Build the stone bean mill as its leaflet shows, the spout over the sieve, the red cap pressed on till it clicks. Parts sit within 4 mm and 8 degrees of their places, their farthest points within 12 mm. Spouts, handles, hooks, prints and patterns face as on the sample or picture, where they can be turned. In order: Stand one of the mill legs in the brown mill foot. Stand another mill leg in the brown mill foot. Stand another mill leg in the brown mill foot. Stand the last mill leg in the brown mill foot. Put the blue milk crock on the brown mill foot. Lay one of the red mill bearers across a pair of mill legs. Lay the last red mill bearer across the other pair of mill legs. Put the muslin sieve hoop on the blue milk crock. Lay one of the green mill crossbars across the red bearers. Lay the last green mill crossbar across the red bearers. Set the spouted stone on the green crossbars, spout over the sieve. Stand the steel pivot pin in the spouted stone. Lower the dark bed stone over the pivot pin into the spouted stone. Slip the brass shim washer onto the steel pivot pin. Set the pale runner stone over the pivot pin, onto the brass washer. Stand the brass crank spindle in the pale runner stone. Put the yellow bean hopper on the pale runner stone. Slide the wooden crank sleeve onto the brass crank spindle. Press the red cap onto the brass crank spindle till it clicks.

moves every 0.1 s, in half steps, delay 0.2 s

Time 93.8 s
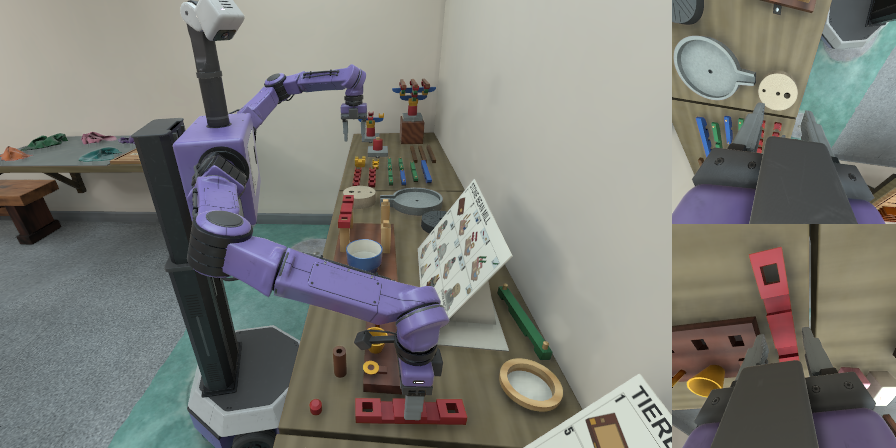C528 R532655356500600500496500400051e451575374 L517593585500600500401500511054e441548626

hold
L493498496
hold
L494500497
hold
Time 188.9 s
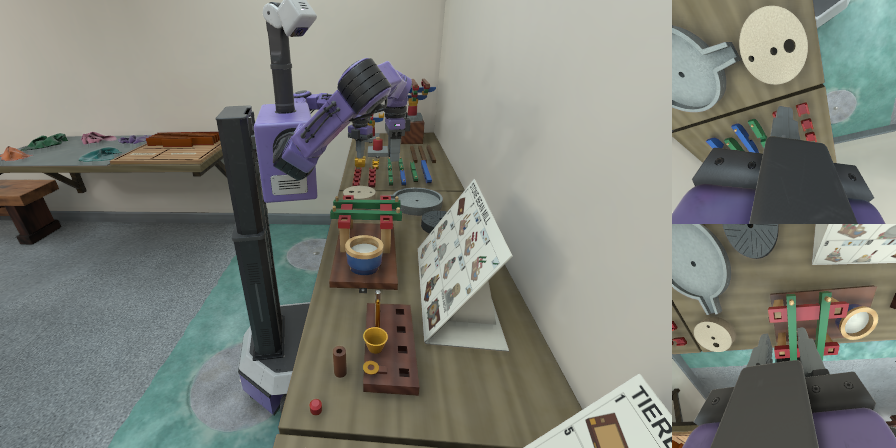C528 R547594528500600500501500400039e513528449 L524621622500600500418500558000e458571677

hold
R500502500
hold
hold
hold
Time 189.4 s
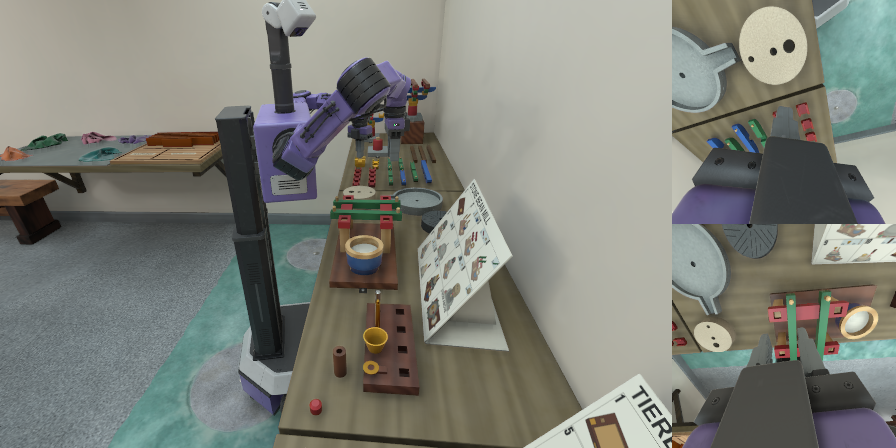C528 R546594528500600500500500400039e513528449 L524621621500600500419500558000e458570677

R499500504500504500500 L501494499500498500500 B500500500
R504502514500508500491 L510490498500494500530
R512514529500514500500 L525484496500484500500
R518532546500522500500 L542486492500474500500
R526556564500530500500 L560492490500464500500
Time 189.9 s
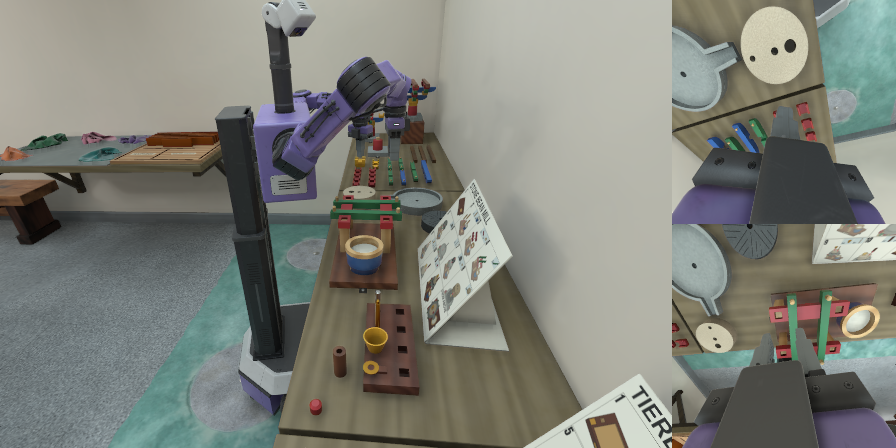C528 R546594529500600500498500400030e513527450 L525620621500600500418500557013e459570676

R531578579500538500500e558514597 L574500486500456500500
R536596589501542499500e564526608 L586510485500452500500
R539608594501546499500e565538617 L590516484499448499500
R538614596501546499500e562546623 L591520482500448497500
R538618596501546499500e555554624 L591524482500446497500
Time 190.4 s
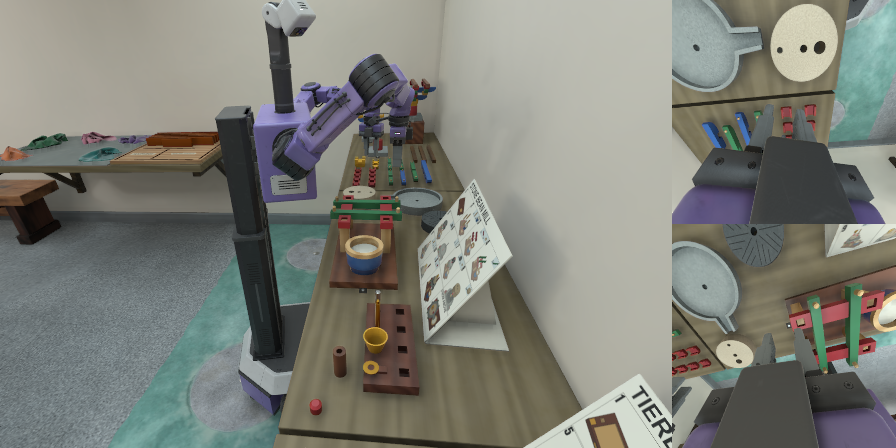C528 R552605542500600499476499403030e520527464 L538619619499600500406499535030e470562674

R536620594501544499500e551566623 L591526482500448497500
R536622591501544499500e545576621 L591530482499446499500
R536622589501542499500e539586615 L593532484499448499500
R533622583503540497500e532594609 L593536484500446497500
R528616571503534497500 L593538484501446499500
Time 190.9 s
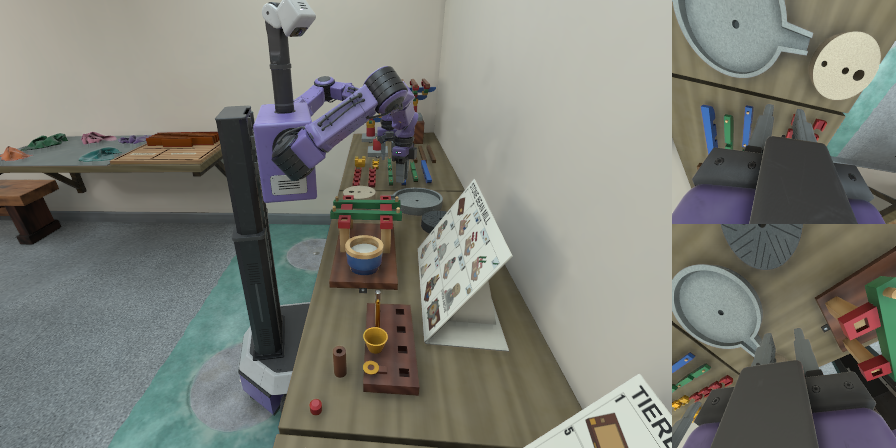C528 R560627560499600499449499414030e529535486 L556624616499600500400499501030e485556667

R522604557503528497500 L593538484501446499500
R512584538 L591540482501446499500
R505564521 L591542482500448497500
R500544508501504499500 L591546482500448497500e584532425
R500528503 L590548484500448497500e581542422
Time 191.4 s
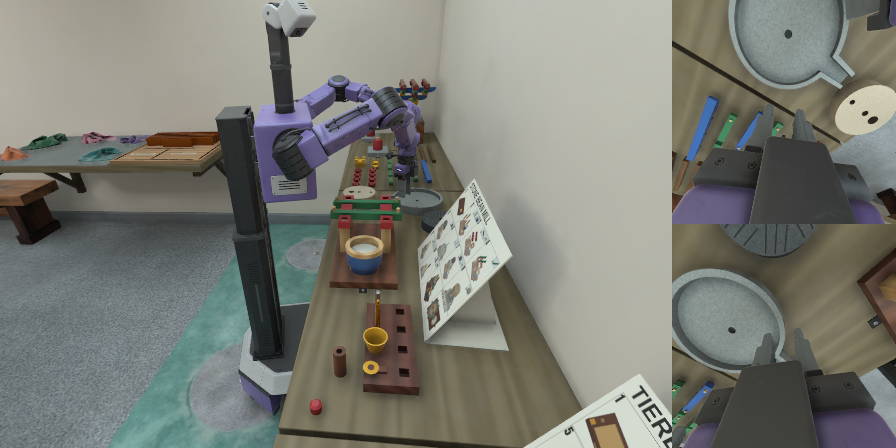C528 R565647572500600499433499426030e533549504 L574631613499600500406499466030e500554656

L590554484500448497500
L587560484499448499500
L574566486499454499500
L559568488500462497500
L536562492500476497500
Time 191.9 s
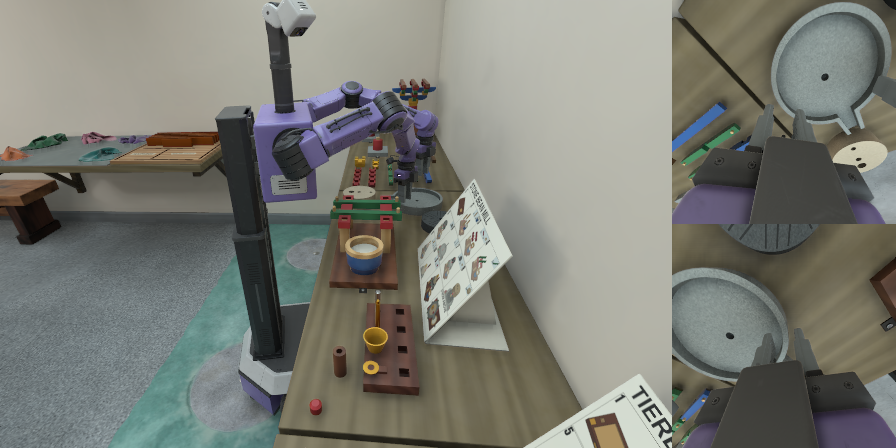C528 R565652572500600500432500426030e534553506 L591640609499600500422500437030e514560643

R496500499 L520552496501486499500
L506538500
L499526501
hold
hold
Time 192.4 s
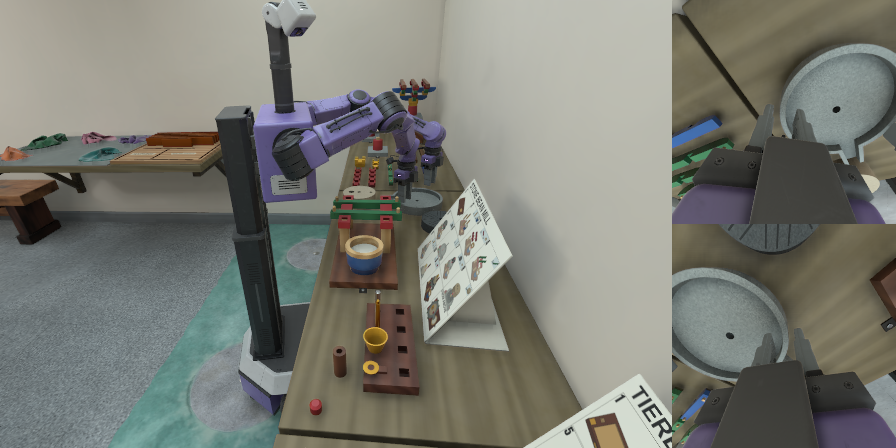C528 R565652572500600500432500426030e534552506 L598651608500600500432500427030e520567633

hold
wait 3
L493500502
L490500502
hold
hold
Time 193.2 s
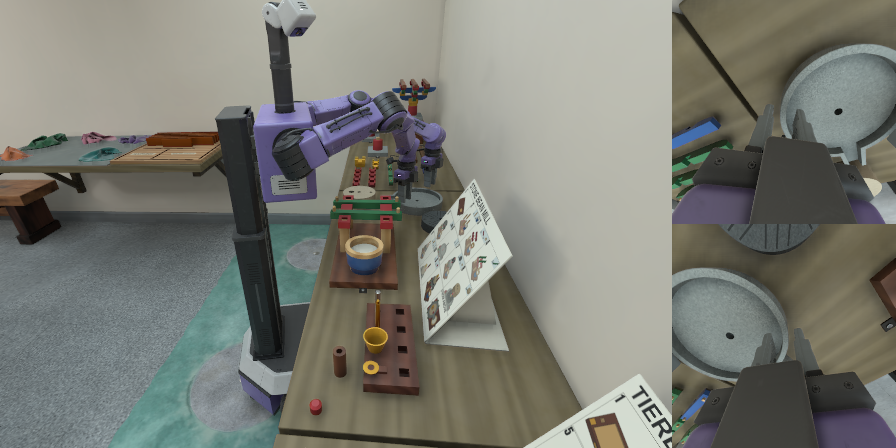C528 R565652572500600500432500426030e534552506 L598652608500600500432500426030e520568633

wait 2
R497508497 L496508499
R497518497 L497516497
R497532497 L497530497
R499540499 L497540497
R499542499e510546507 L497542497
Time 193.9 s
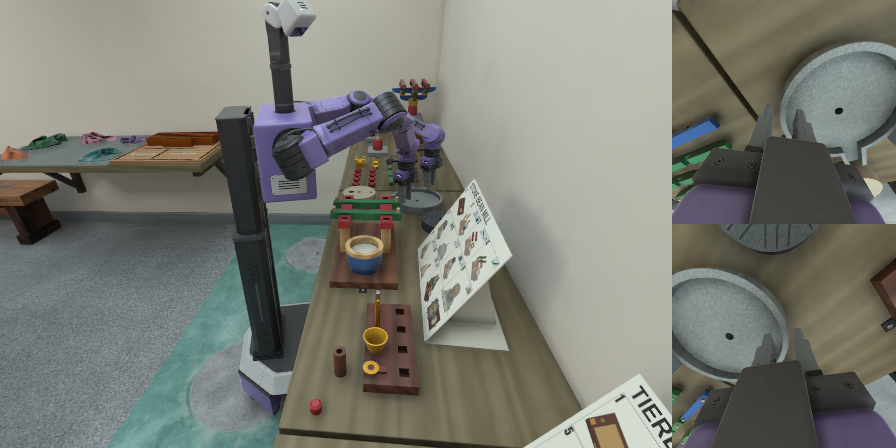C528 R565653572500600500432500426030e534553506 L598652608500600500432500426030e520568634

R497538500 L497536500
R496526499 L496526499
R496518499 L494516500
hold
L494504500
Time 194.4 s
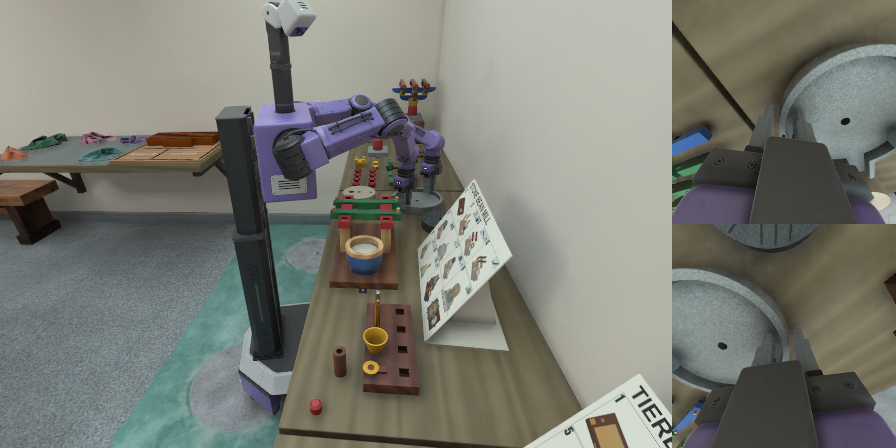C528 R565660572500600500432500426030e535558508 L598659608500600500432500426030e521572632

hold
R499500499500500500470 L494502500500500500470
hold
hold
R497500497 L494500500
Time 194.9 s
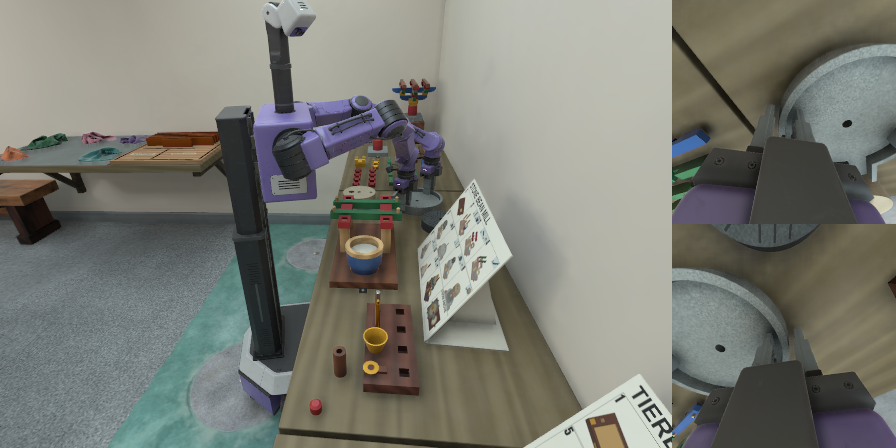C528 R565661572500600500432500426015e535558508 L598661608500600500432500426012e521573631

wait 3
R497498497 L494498500
R497490497 L494490500e502520491
R497478497 L494478500e501512493
R497456497 L494456500
R496432499 L494430500
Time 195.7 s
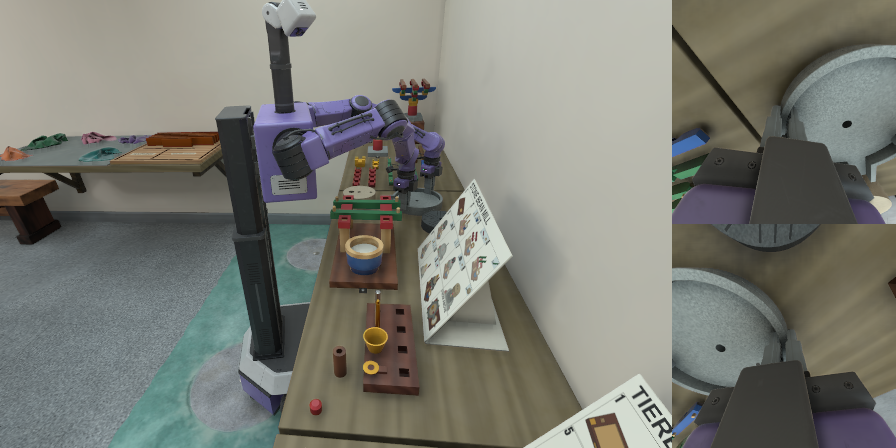C528 R565661572500600500432500426011e535558508 L598661608500600500433500426012e521573632

R496412499 L494410500
R494398497e496466480 L493396499
R494410497e498474482 L493408499
R497426497e501484484 L494426500
R497450497e501494493 L494450500
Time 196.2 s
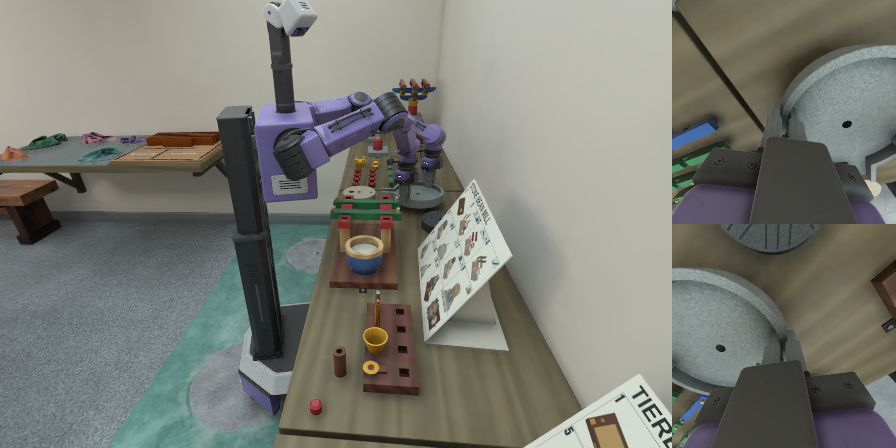C528 R566651572500600499432499426011e534552506 L598651608499600500433499426012e520568634

R496466499e503502500 L494466500
Re503506500 L494476500
hold
hold
hold
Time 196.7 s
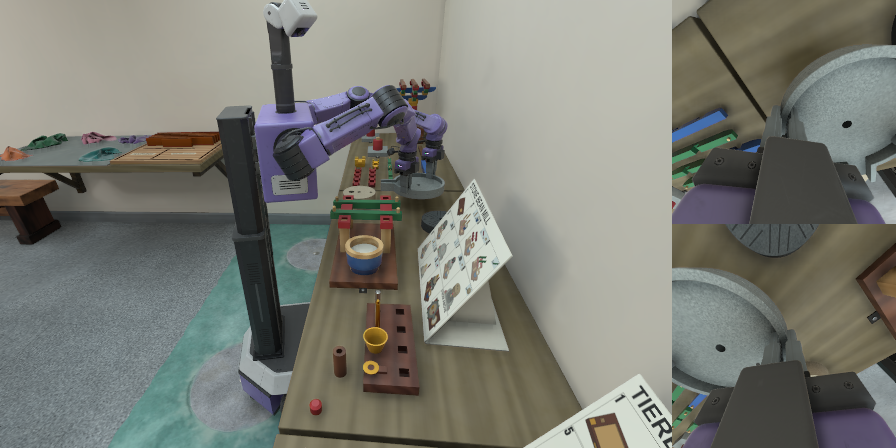C528 R566643572500600499432499426011e533548504 L599643608499600500433499426012e519564635

B499500500
B491500497
B477500491
B460501485
R484484494 B447501480
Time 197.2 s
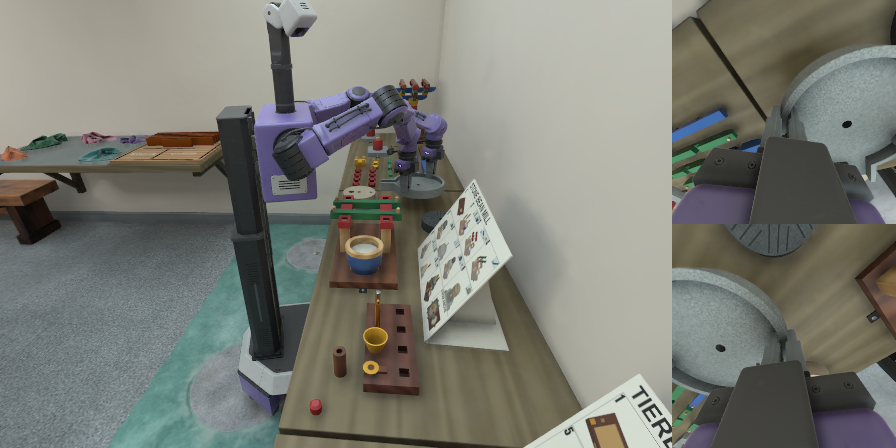C528 R565643572499600499432499427011e532548503 L598643607499600500432499426012e518563634

L477478496501502496500 B440501478
R478482494 L476478497 B440501479
R484484497501502499500 B447501481
R499490501 B458500484
B474500489
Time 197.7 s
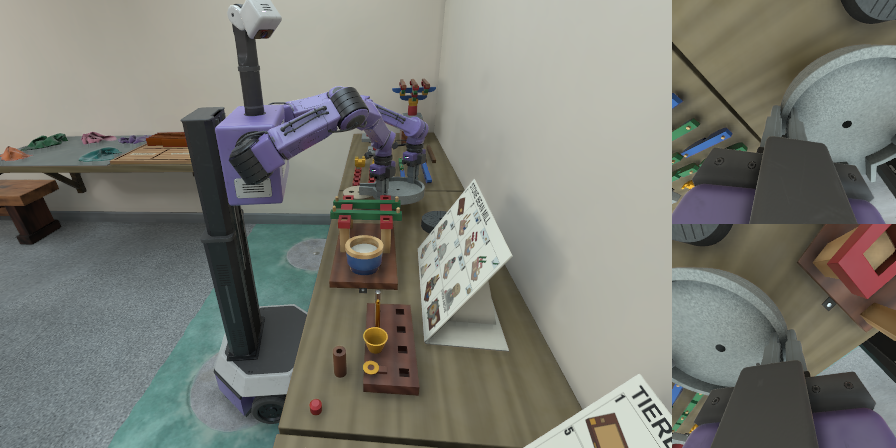C528 R538641561501600499427500431011e504547495 L573641594500600500428500431012e499562629

hold
hold
hold
hold
hold
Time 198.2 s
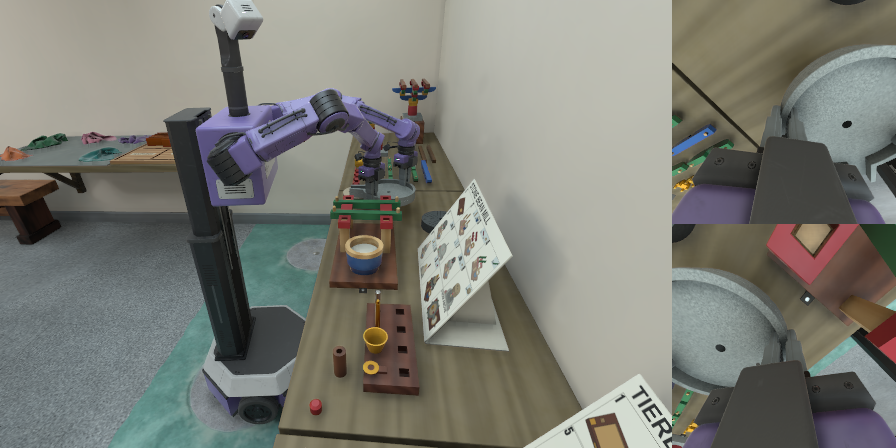C528 R532642558500600499425499433011e491547492 L568642590499600500426499433012e491563624

hold
hold
hold
hold
hold
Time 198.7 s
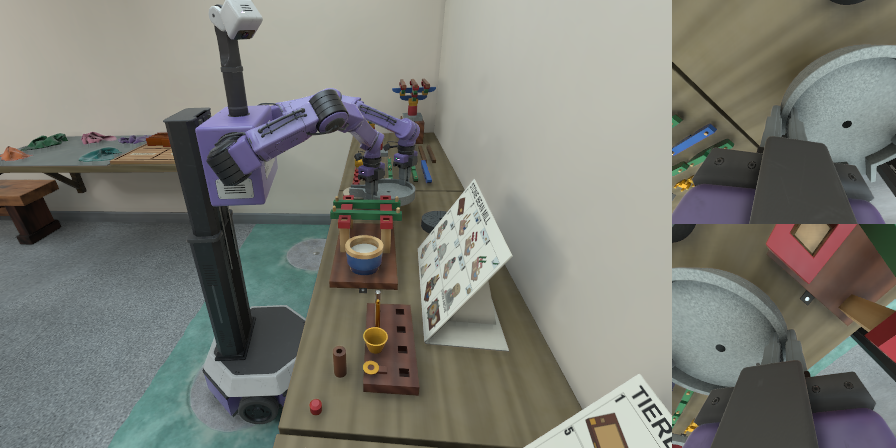C528 R531642558500600499425500433011e492547492 L568642590500600500426500433012e491563624

R491480498500500500500 L490480499500500500500
R493466496 L490466499
R492442491501496499500 L489442498500496500500
R492420485501492499500 L483418495501494499500
R491404468501484499500 L472402489501486499500
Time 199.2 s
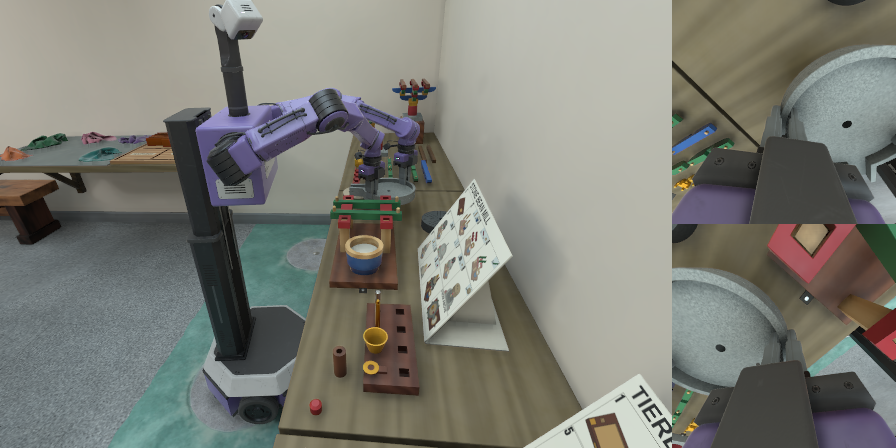C528 R531640558500600499426499433011e491547492 L568641590499600500426499433012e491563624

R492400455501476499500e494470446 L462398482501476499500
R494408438501468499500 L455406476500468497500
R496420432500464500500 L447420472500464497500e486460504
R497434428500462500500 L444434469500462497500e487464502
R499444429501460501500 L443444468500460500500
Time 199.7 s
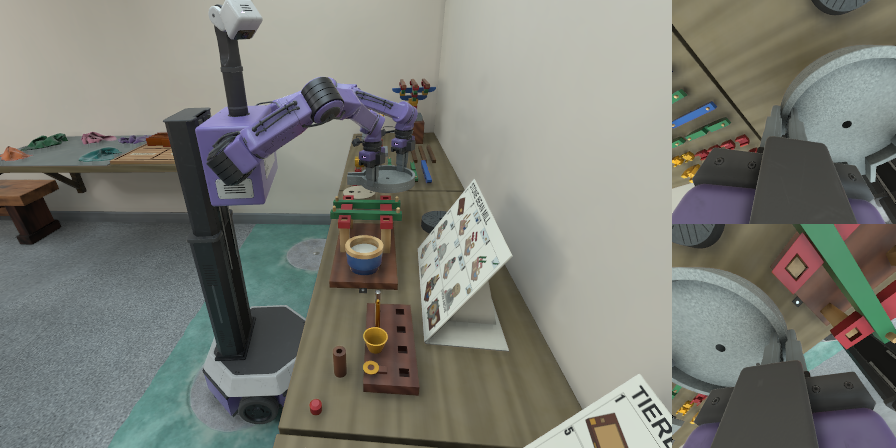C528 R531625551501600499435500424011e489539484 L563625588499600500435500424012e487553626

R500452431501460501500 L441452466500460500500
R499458432501460501500 L440458465500460500500
R501462433500460500500e502516440 L438464461499460499500
R501466436500460500500e503520443 L438466461499460499500
R502468438500460500500e503522446 L437470460500460497500
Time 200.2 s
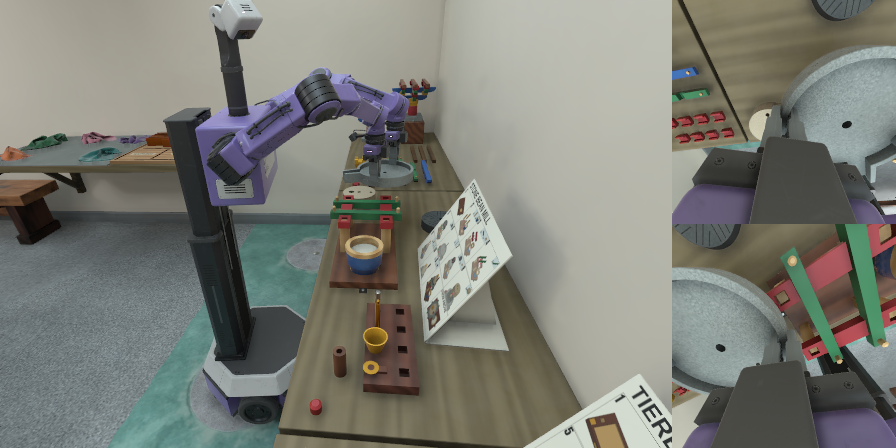C528 R533616538500600499457500410011e487536470 L553616581499600500458500409012e483544628

R502472440501460501500e501522450 L435472458500460500500
R504474442501460501500e502520456 L435474455500460500500
R504476442501460501500 L437476454500460500500
R504478445500460500500 L436478451500460500500
R504480447500460500500 L435480450500460500500
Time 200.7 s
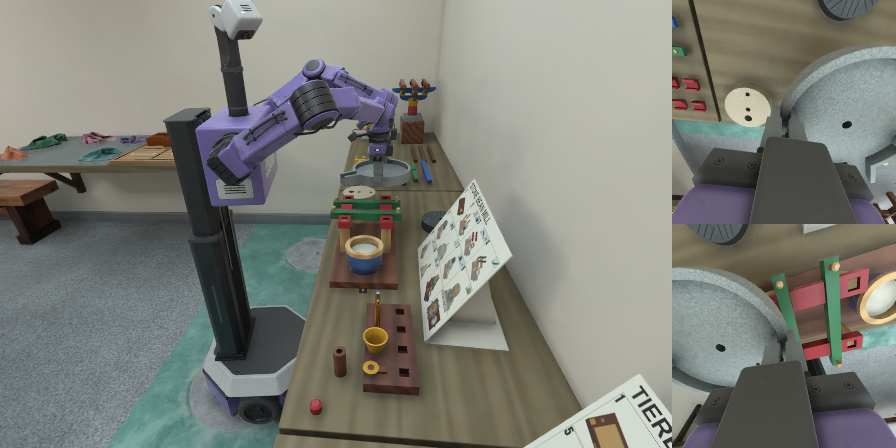C528 R534612526500600499483499401011e485538459 L543612574500600500484500401012e478536628

R504482450500460500500 L435482450500460500500
R503482452500460500500 L435484447500460500500e494476465
R504484453500460500500 L436484445500460500500
R503486455500460500500 L436486443500460500500
R503486457500460500500 L437488441500460500500
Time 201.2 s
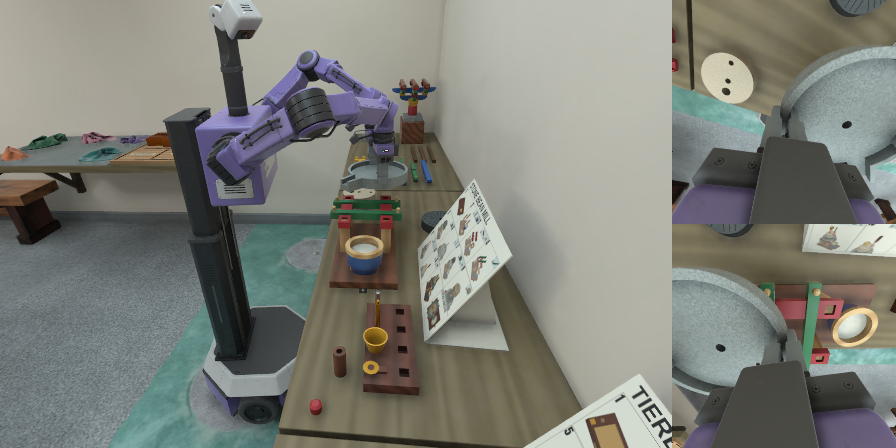C528 R536610516501600499510499400011e484540450 L532610564500600500511500401012e474528623

R503488460500460500500e507532480 L439490440500462500500
R502490462500460500500e508532483 L438490437500462500500
R502492464500460500500e509532484 L438492437500460500500
R501494466500460500500e506528487 L441494434501460499500
R500496467500460500500e508528488 L440498433501462499500
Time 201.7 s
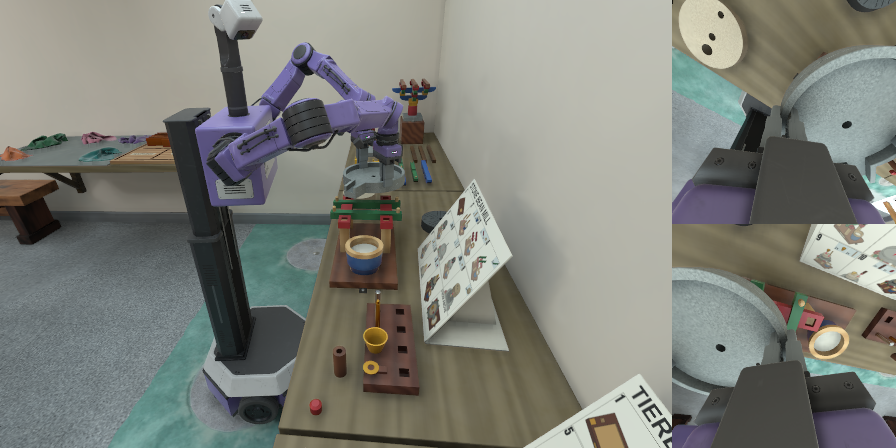C528 R539609508501600500536499407011e482544443 L521609553500600500537500407012e470522616

R498500469499460501500e507524493 L441500431500462500500
R497502470499460501500e508524494 L442504430500462500500
R497508473499462501500e508526494 L445510429500462500500
R494514476499464501500e510526495 L450516433500464500500
R493522483499472501500e511526499 L457522446500472500500
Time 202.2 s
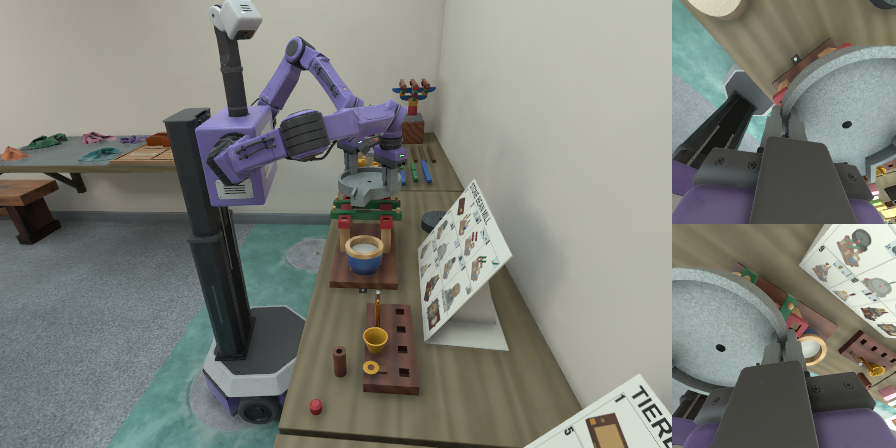C528 R540610501501600500560499420011e481548438 L511610540500600500560500420012e466517604

R494524489499480501500e511524502 L470524462500480500500
R493520496e513518509 L480522480
R493512502e513512512 L488514492
R492504503e514506515
R492498503500500500500e514500518
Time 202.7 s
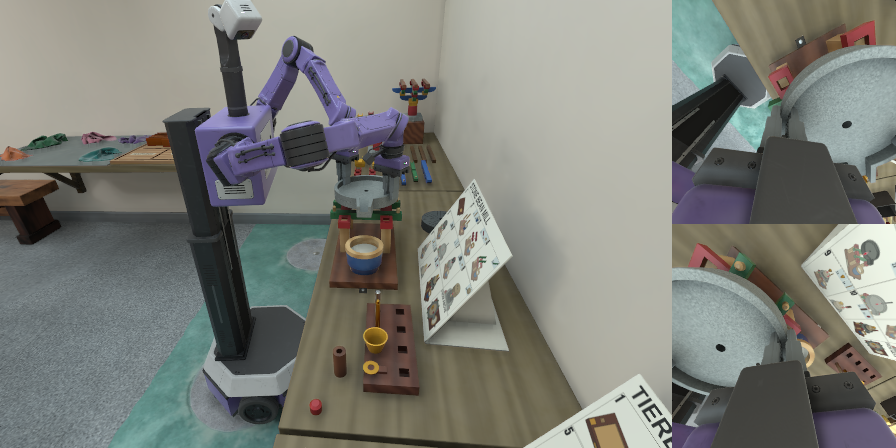C528 R540615498501600500572499431011e481553435 L505615531500600500573500432012e465516594

hold
L494494500
hold
hold
R493498505 L493500502501500499500
R493506505501500499500 L493506502503500500500
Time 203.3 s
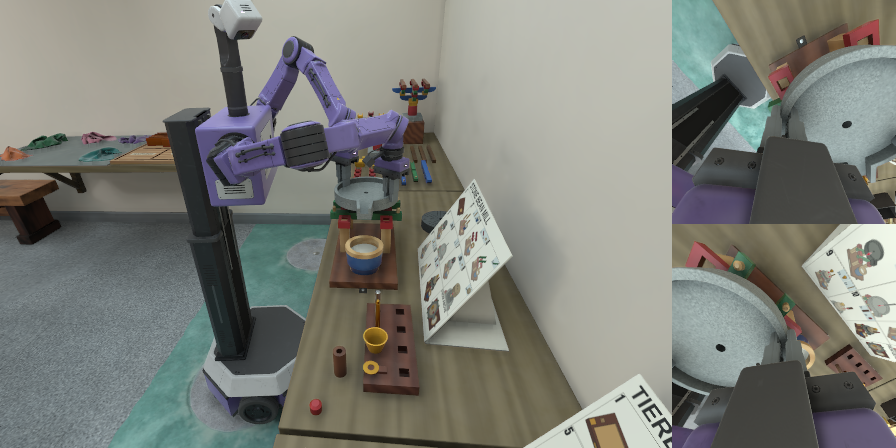C528 R540616498501600500573500431011e481553435 L505616531500600500573500432012e465516593

R493512505 L492514503
R493516505 L493516502503500500500
R495516503500500500500 L493518502
R493516502 L493518502e526522491
R493516502 L493518502e528522493
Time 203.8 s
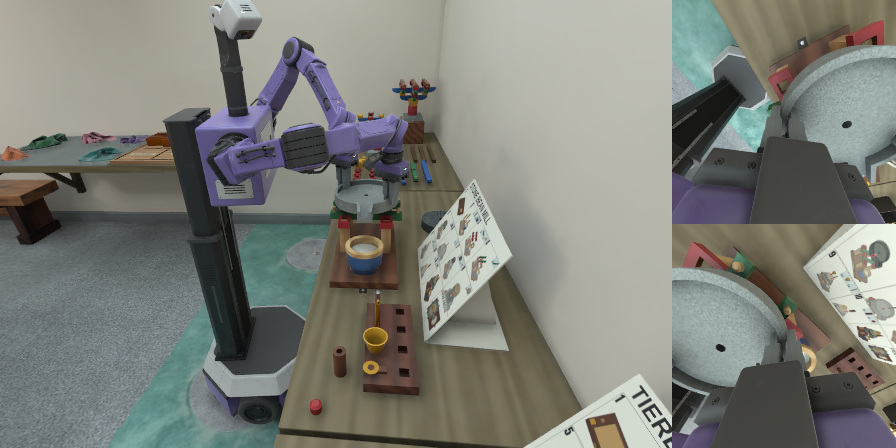C528 R541619498501600501573500432011e481554434 L505619531500600501573500432012e465517591

R492516500 L492518500e528522493
R492512500 L493514499e524520492
R492508500 L493510499e521518492
R492504500 L492508500e519518493
R492504500 L493508502
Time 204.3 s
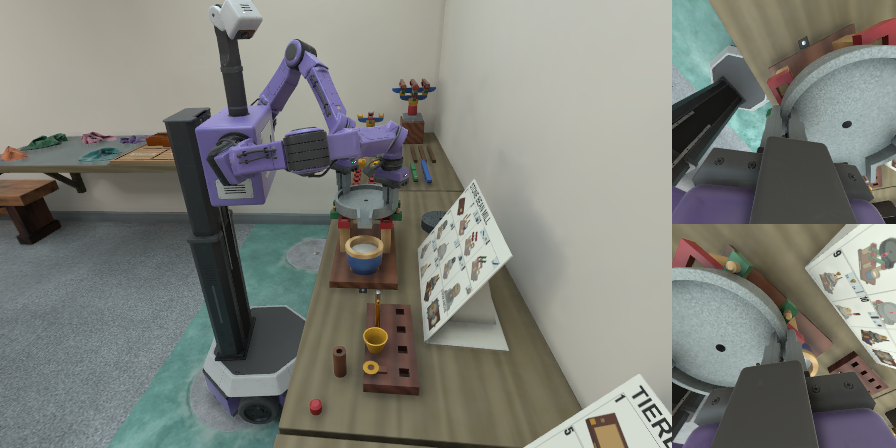C528 R541624498501600501573500432011e482556434 L505624531500600501574501432012e467518590

R493508502 L493508502
L496508502
R494506500 L496506502
R494502500 L496502502
R494498500 L496500502
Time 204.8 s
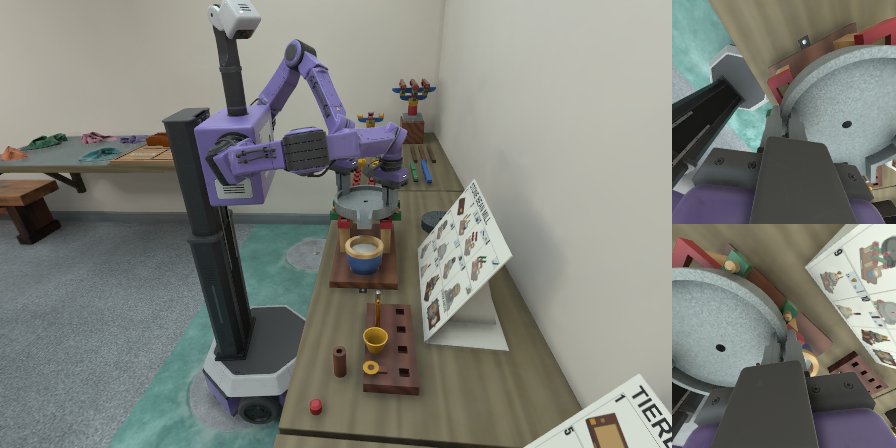C528 R540624498501600501573500432011e482556435 L505624531500600500574500432012e468519590

R494496500 L496496502
hold
hold
hold
R494504500500500500519 L494502500503502500518
hold
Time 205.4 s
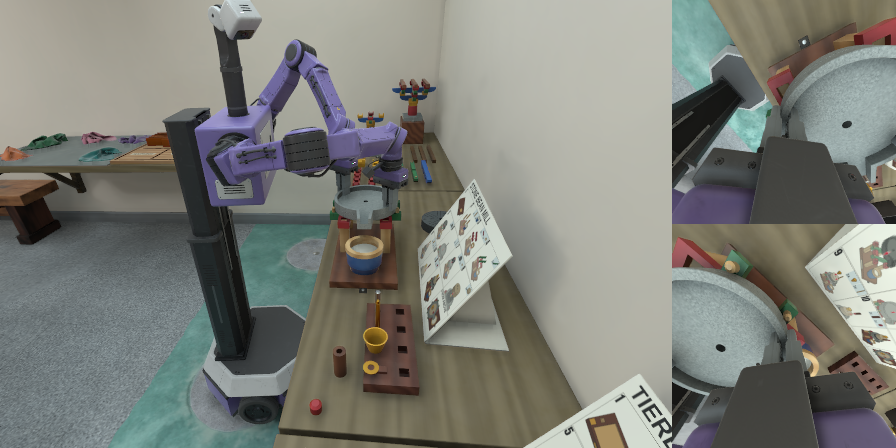C528 R540624498501600501573500432011e482556435 L505624531500600500574500432012e467519590

R494504500
hold
L499502501
R497492500 L499492501
R497478497 L499478501
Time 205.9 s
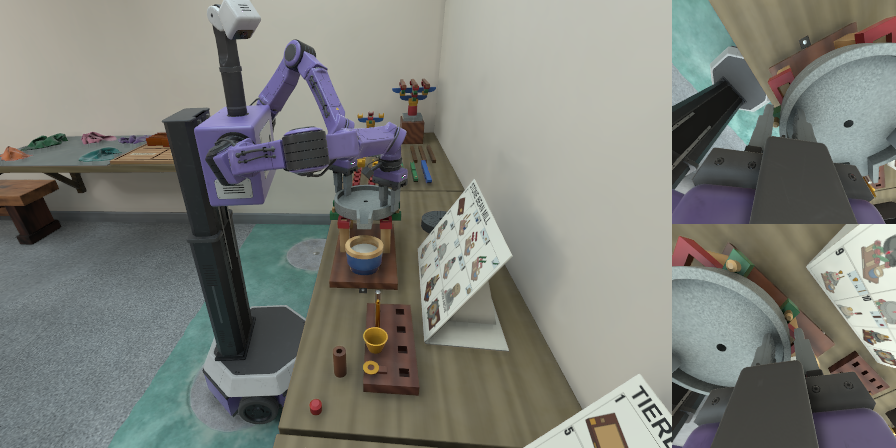C528 R540624498501600501573500432030e482556435 L504624531500600501573501432030e467519589

R494456489500502500500e499492501 L502456507
R490440472500506500500e488490489 L509436516500504500500
R482444436500510500500 L528422538500508500500
R475460399500516500500 L547416561500516500500
R469482370500520500500 L564418581499520501500e513510587
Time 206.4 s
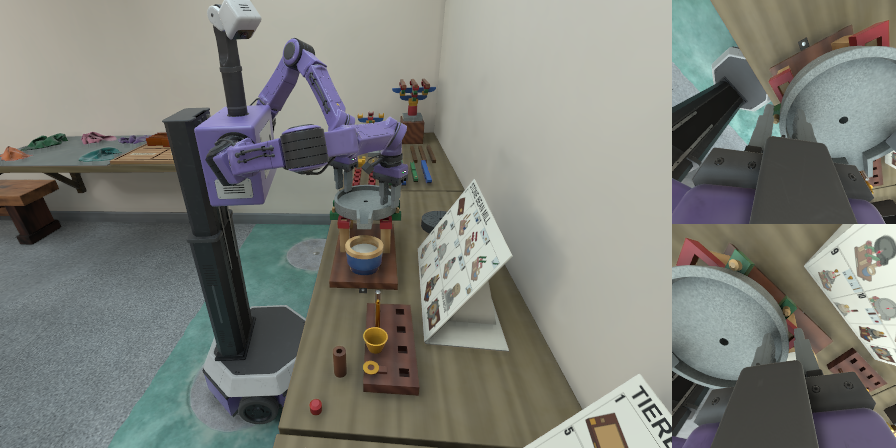C528 R540620497501600501573500431030e481555434 L505619532500600502573501431030e466517591

R465500356499522501500 L575424596500524500500e519518590
R465512350499522501500 L581430605500524500500
R463522349499522501500 L583438609500526500500
R463528349499522501500 L585442609500526500500
R463534349499522501500e426548450 L587448610500526500500
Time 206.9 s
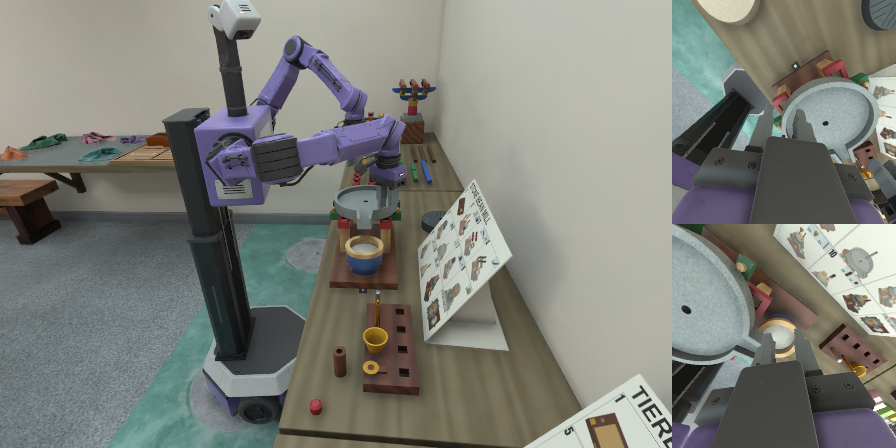C528 R535615475501600501564500423030e467557420 L517604546500600501564501423030e465517607

R463538349499522501500e434552460 L587452610500526500500
R465544350497522500500 L586460611500526500500
R465552353497522500500 L579472603500524500500e539546535
R465560359497522500500 L567484590500522500500e540546525
R469566376499520501500 L549498568501516499500
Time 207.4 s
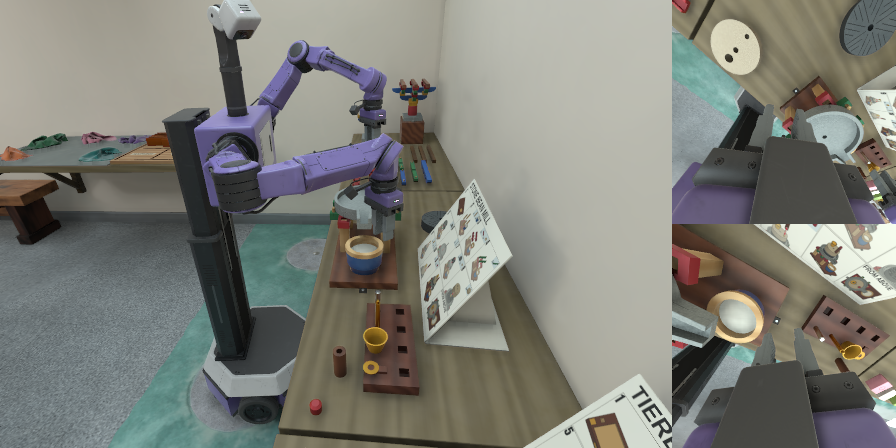C528 R529621447501600501552500415030e450567409 L534594567500600500549500413030e467521619

R475570399499516501500 L534508546501512499500
R482566433 L519514527
R488556462 L509514516
R492540485
R496526496
